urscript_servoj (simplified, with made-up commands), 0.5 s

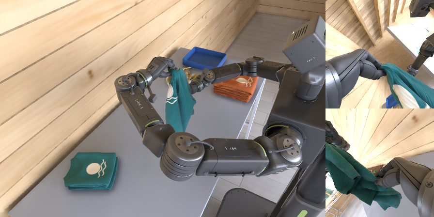R joints 57 45 -66 109 131 -19 26, 476 27 305, -38 93 -5, 93 38 0, 0, tips 11 34 105, 18 41 105, 4 42 106, -10 38 102, -24 39 92. L joints 117 46 -109 80 19 74 93, 483 96 501, -22 -79 -57, 15 55 -82, 0, tips 15 -31 105, 17 -45 106, 4 -43 106, -10 -38 102, -23 -40 92. Torso joints 742. Base. Camera 131 719 981, 40 -61 -68, -86 -51 -5
right: servoj([0.9880, 0.7794, -1.1585, 1.9077, 2.2854, -0.3253, 0.4471])
right: rq_move(255)
right: set_thumb([0.011, 0.034, 0.105])
right: set_index([0.018, 0.041, 0.105])
right: set_middle([0.004, 0.042, 0.106])
right: set_ring([-0.010, 0.038, 0.102])
right: set_little([-0.024, 0.039, 0.092])
left: servoj([2.0369, 0.8027, -1.9105, 1.3982, 0.3290, 1.2922, 1.6242])
left: rq_move(254)
left: set_thumb([0.015, -0.031, 0.105])
left: set_index([0.017, -0.045, 0.106])
left: set_middle([0.004, -0.043, 0.106])
left: set_ring([-0.010, -0.038, 0.102])
left: set_little([-0.023, -0.040, 0.092])
set_torso([0.742])
set_base([0.000, 0.000, 0.0000])

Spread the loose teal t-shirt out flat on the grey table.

right: servoj([1.0527, 0.9167, -1.1841, 1.9649, 2.2543, -0.2672, 0.5341])
right: set_thumb([0.017, 0.068, 0.085])
right: set_index([0.015, 0.023, 0.096])
right: set_middle([0.005, 0.031, 0.100])
left: servoj([2.0812, 0.8643, -1.9546, 1.4858, 0.3392, 1.1870, 1.6069])
left: set_thumb([0.018, -0.066, 0.087])
left: set_index([0.016, -0.023, 0.096])
left: set_middle([0.004, -0.032, 0.100])
left: set_ring([-0.010, -0.039, 0.102])
